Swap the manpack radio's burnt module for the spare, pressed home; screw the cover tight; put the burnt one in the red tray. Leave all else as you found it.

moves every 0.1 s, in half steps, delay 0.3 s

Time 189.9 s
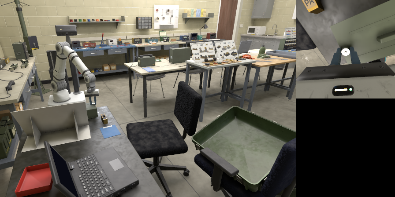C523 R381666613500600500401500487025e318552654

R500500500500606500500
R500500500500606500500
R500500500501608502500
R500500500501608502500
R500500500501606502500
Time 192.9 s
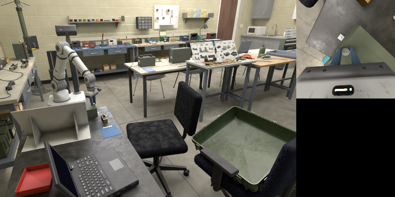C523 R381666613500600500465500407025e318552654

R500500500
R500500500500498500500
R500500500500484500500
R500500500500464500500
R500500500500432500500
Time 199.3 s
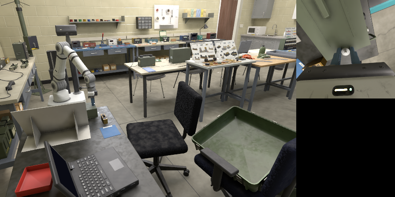C523 R381666613500600500497500600025e318552654

R500500500498608501500
R500498500501608502500
R500498500501608502500
R500498500498608501500
R500498500498608501500
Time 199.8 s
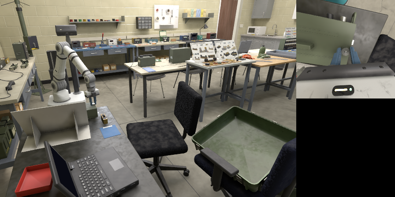C523 R381666613500600500581500559025e318552654

R500498500499608503500
R500498500499608503500
R500498500499610503500
R500498500500608500500
R500500500500592500500
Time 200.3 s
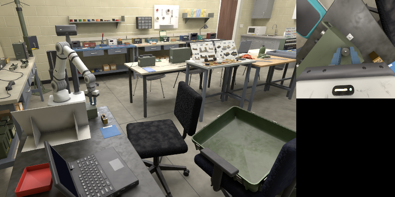C523 R381666613500600500594500466025e318552654

R500500500500578500500
R500500500500562500500
R500500500500550500500
R500500500498538501500
R500500500498528501500
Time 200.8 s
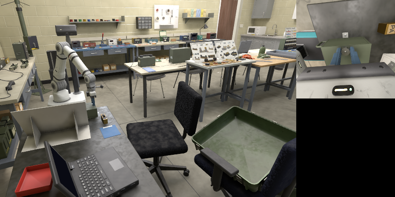C523 R381666613500600500539500408026e318552654

R500500500500516500500
hold
hold
R498500501500502500540
R498500501500502500540
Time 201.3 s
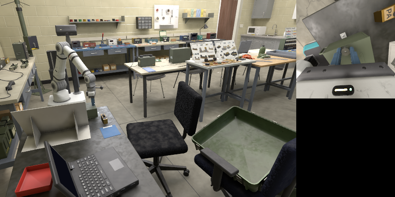C523 R381666613500600500516500401025e318552654

R498500501500502500540
R500498500500502500540
R500498500500500500540
R500500500500500500540
R500500500500500500540
R500500500500500500540
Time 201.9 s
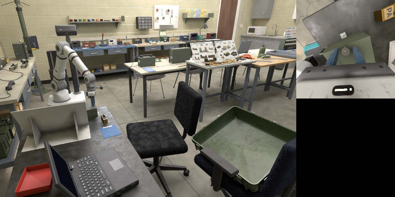C523 R381666613500600500515500401048e318552654

R500500500500500500536
hold
hold
hold
hold
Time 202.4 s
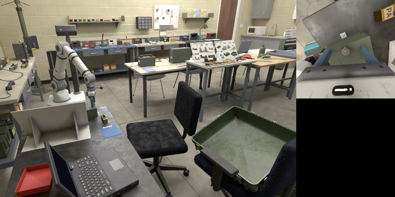C523 R381666613500600500515500401093e318552654

hold
R500486500500496500500
R499462503500492500500
R495448508499470496500
R491448516497436492500
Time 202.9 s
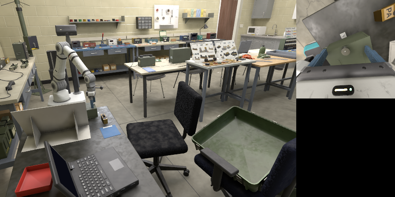C523 R381666613500600500515500401110e318552654

R487452522495410493500
R486452525491396493500
R486454526489392493500
R486454526489392493500
R486454526488392496500
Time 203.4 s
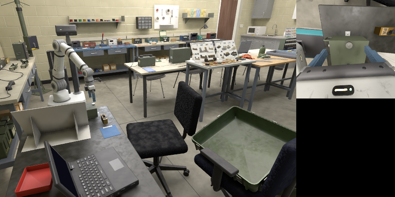C523 R379654617505600498561495421110e310548660

R484454527483392495500
R484454527482392496500
R484454527480392497500
R486454525478392499500
R486454526477394500500
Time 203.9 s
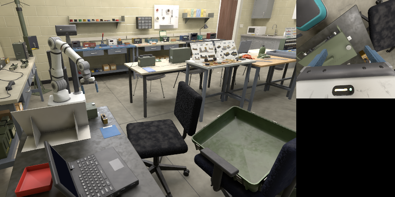C523 R375641624514599493599486508110e296543670

R488458524478406499500
R490466519481424501500
R493478511487450500500
R498492505494476500500
hold
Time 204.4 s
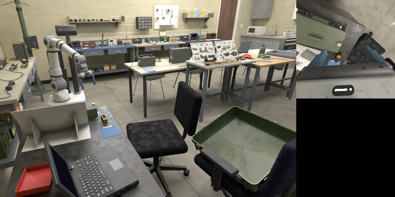C523 R371630630523597490553496584110e282542678

hold
hold
R500496500
R500486500e502488499
R500472500e502472499
R500460500e502460499
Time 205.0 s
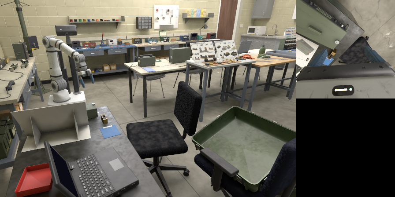C523 R371628631524597490539500592110e279542680

R500450500e500456500
R500446500e498456501
R500448500e498456501
R500456500e500456500
R500458500e502456499
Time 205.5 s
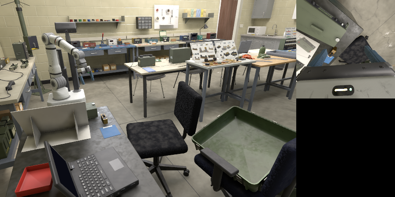C523 R371620631524597490539500592110e279534680

R500458500e502456499
R500456500e502456499
R500456500e502456499
R500456500e500456500
R500456500e500456500
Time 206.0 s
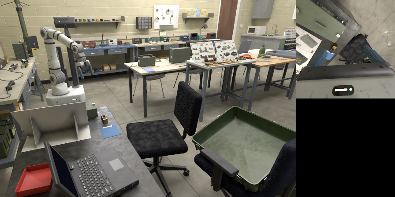C523 R371608631524597490539500592110e279523680

R500460500e502456499
R500470500e506456498
R500484500e504472499
hold
hold
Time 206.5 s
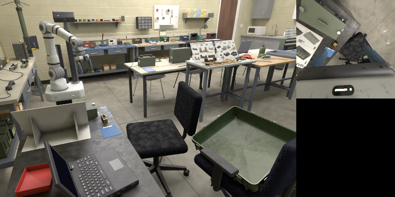C523 R371596631524597490539500592110e279511680

hold
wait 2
B500500499
B499500495
B497500488
B495500480
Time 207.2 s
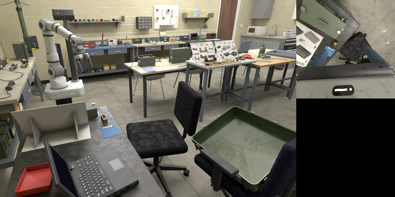C523 R371594631524597490539500592110e279508680

B493500471
B492500464
R499500498 B491500455
R499500498 B489500448
B487501440
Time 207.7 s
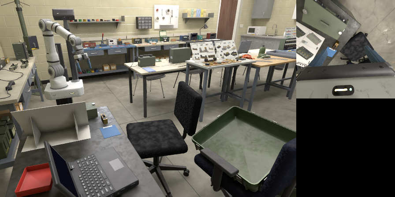C523 R368594630523597489542500591110e278508682

B486500434
R497500499 B485500426
B483501419
R501498502500502500500 B482501413
B481501407
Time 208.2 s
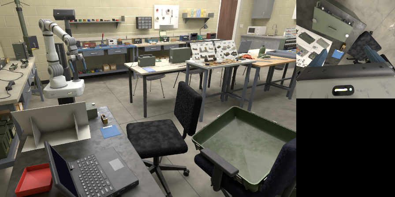C523 R356594624522597486554500584110e275508687

B480502401
R501500502 B478503395
B479502390
B477504385
B475506381
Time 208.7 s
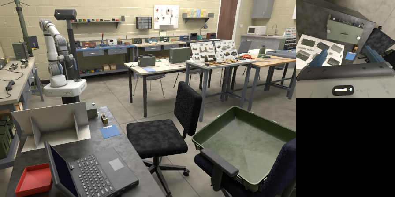C523 R337594617518597481572500570110e272508696

B478502383
B477504380
R497502497 B473508383
B475504389
B478501390
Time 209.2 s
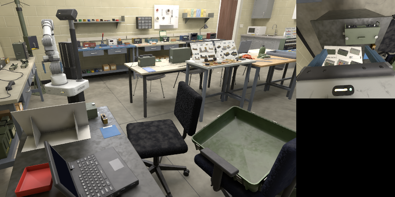C523 R305594613512597477589500545110e268508708

B474506387
B474506391
B476499398
B474504391
B472506392
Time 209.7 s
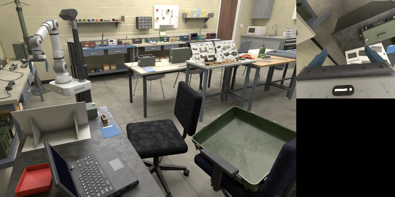C523 R278594620503597474599500512110e272508722

B477498403
B478500395
B478504394
B481500398
B480502396
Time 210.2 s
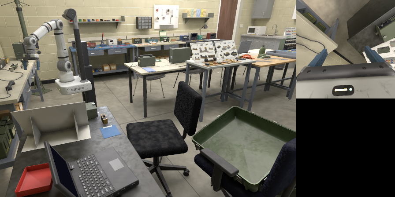C523 R249594636496597474598499481110e278508734

B478506401
R516498492 B481500412
B482499413
B481503413
B484500417
